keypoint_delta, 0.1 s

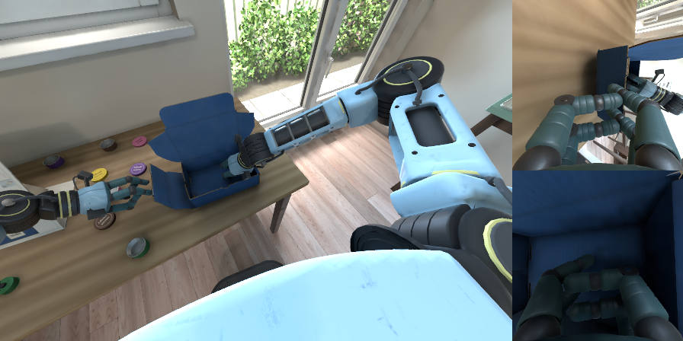R -86 518 355, -42 86 28, 87 30 38, 0, tips 19 -12 129, 19 -21 85, -19 -21 85, -19 -20 131. L -330 448 232, 64 59 50, 55 -80 25, 0, tips 19 21 132, 19 18 104, -19 19 103, -19 22 132. Base. Head -20 55. Camera 537, 0 82 57, 100 0 0

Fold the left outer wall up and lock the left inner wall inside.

R498510499504502501504501501t500500501i500500500m500500500r500497503 L527496513503494501503495502t500498500i500503493m500502493r500498500
